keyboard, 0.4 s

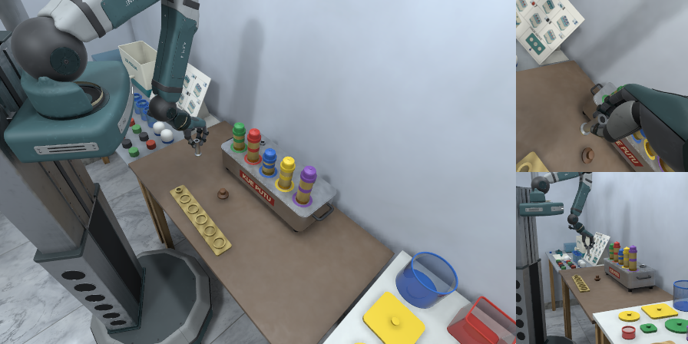R -183 676 786, 0 100 0, 63 0 78, 9, tips 15 35 124, 24 59 125, 6 59 125. Camera 900, 4 72 69, 100 -6 0

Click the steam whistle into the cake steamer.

> d71 r54 w35 e5 x9
